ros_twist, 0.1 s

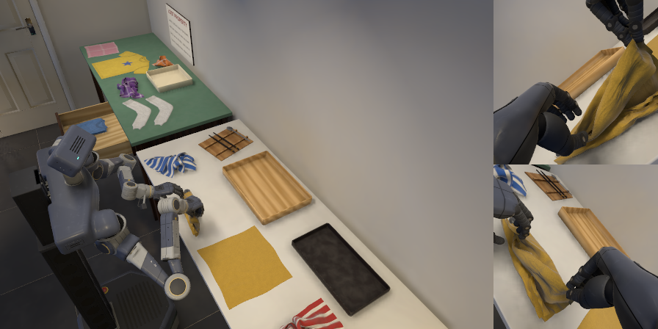R 430 -113 940, 12 7 -99, 87 46 14, 0, tips 14 38 126, 21 49 125, 3 47 126, -12 47 122, -28 49 109. L 412 44 887, 50 -9 -86, -85 15 -50, 26, tips 15 -26 124, 21 -67 125, 4 -68 125, -13 -68 122, -28 -70 109. Base. Camera 109 -1141 2159, 38 65 -66, 86 -50 0

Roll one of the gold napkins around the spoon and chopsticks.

right_twist: {linear: {x: 0.000, y: 0.000, z: 0.000}, angular: {x: 0.00, y: 0.00, z: 0.00}}
right_gripper: {position: 0.000}
right_thumb: {thumb_x: 0.000, thumb_y: 0.000, thumb_z: 0.000}
right_index: {index_x: 0.000, index_y: 0.000, index_z: 0.000}
right_middle: {middle_x: 0.000, middle_y: 0.000, middle_z: 0.000}
right_ring: {ring_x: 0.000, ring_y: 0.000, ring_z: 0.000}
right_little: {little_x: 0.000, little_y: 0.000, little_z: 0.000}
left_twist: {linear: {x: 0.005, y: -0.020, z: -0.009}, angular: {x: -0.04, y: -0.11, z: 0.04}}
left_gripper: {position: 0.026}
left_thumb: {thumb_x: 0.000, thumb_y: 0.000, thumb_z: 0.000}
left_index: {index_x: 0.000, index_y: 0.000, index_z: 0.000}
left_middle: {middle_x: 0.000, middle_y: 0.000, middle_z: 0.000}
left_ring: {ring_x: 0.000, ring_y: 0.000, ring_z: 0.000}
left_little: {little_x: 0.000, little_y: 0.000, little_z: 0.000}
cmd_vel: {linear: {x: 0.000, y: 0.000}, angular: {z: 0.00}}
